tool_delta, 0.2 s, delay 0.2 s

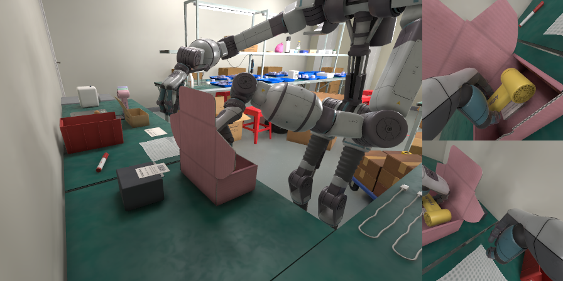R -157 216 842, -8 99 -12, -52 -14 -84, 13, tips 22 41 153, 30 75 155, 6 75 154. L 35 314 605, 15 94 -32, 84 5 55, 33, tips 22 -31 153, 30 -84 154, 6 -84 154. Camera 402, 0 38 93, 100 -1 0

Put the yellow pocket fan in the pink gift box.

R500500500500500500499t500500500i500500499m500501500 L515501539500501500485t502478495i500513496m500507498
